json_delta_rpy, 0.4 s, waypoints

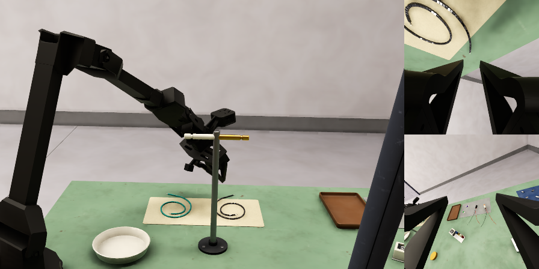R 255 -495 327, 91 36 -21, 27 -89 -37, 66. L 515 216 64, 39 -42 -82, 73 68 0, 23. Camera -438 110 487, 94 15 -31, 16 -99 2

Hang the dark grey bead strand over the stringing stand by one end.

{"right": {"position": {"x": 0.1, "y": 0.0, "z": -0.2}, "rotation": {"roll": 0.1, "pitch": 0.0, "yaw": 0.0}}, "left": {"position": {"x": 10.9, "y": -19.9, "z": -42.9}, "rotation": {"roll": 0.2, "pitch": 0.0, "yaw": -0.5}}}
